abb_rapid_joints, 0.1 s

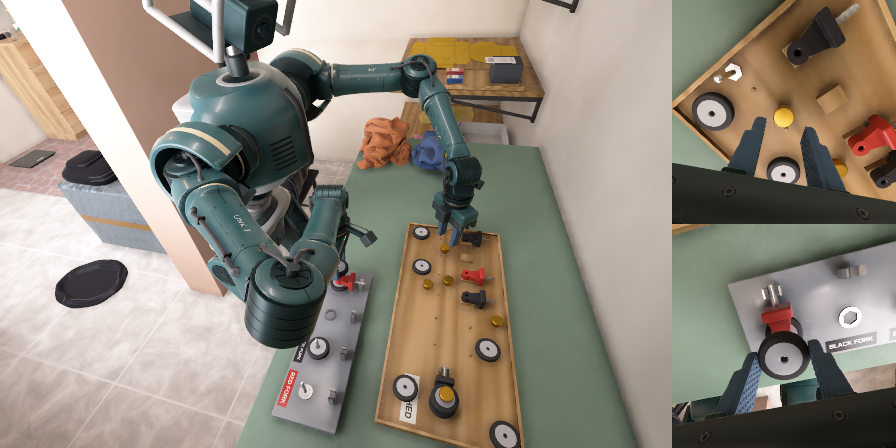R joints 90 39 -113 140 -108 75 -79, 252 -124 94, 0 0 -100, 6 -100 0, 49. L joints 93 17 -116 81 -83 66 -75, 498 70 70, 0 1 -100, 69 -73 -1, 37. Torso joints 416. Base. Camera 451 -583 703, -28 67 -68, 94 32 -7
T_ROB_R: MoveAbsJ [90.3,38.7,-113.3,140.4,-108.0,75.3,-79.2], vmax, fine, tool0;
T_ROB_R: g_MoveTo 48.8;
T_ROB_L: MoveAbsJ [92.9,17.1,-115.6,81.2,-83.1,66.4,-74.6], vmax, fine, tool0;
T_ROB_L: g_MoveTo 36.9;
Set_torso [415.6];
Set_base [0.0,0.0,0.0];

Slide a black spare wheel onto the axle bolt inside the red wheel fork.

T_ROB_R: MoveAbsJ [89.4,38.1,-113.9,139.6,-108.9,75.2,-79.2], vmax, fine, tool0;
T_ROB_R: g_MoveTo 35.1;
